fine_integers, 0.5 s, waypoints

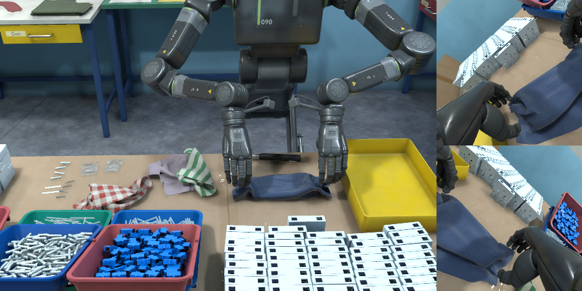R 530 -144 59, 0 0 -100, 100 10 1, 51, tips 15 15 124, 21 81 125, 4 81 125, -12 80 122, -27 82 109. L 530 76 61, 0 0 -100, -99 11 0, 51, tips 15 -15 124, 21 -81 125, 4 -81 125, -13 -80 121, -28 -82 109. Base. Camera 1562 -225 808, -85 1 -53, 2 100 -1
52987,-14424,5863,21113,23253,96,5134,1505,1455,12428,2103,8059,12537,379,8119,12509,-1217,7993,12185,-2742,8226,10924,52985,7650,6134,-20972,23359,-1,5086,1511,-1500,12448,2110,-8055,12537,365,-8117,12526,-1276,-7970,12149,-2785,-8229,10946,0,0,0

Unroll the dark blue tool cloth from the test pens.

50415,-16691,10243,21113,23273,65,4973,1515,1398,12427,2102,7912,12536,379,7970,12509,-1216,7936,12180,-2734,8161,10910,50479,5728,10504,-20988,23368,29,4922,1473,-1443,12444,2108,-7901,12535,365,-7970,12527,-1274,-7912,12144,-2778,-8217,10952,2,3,1
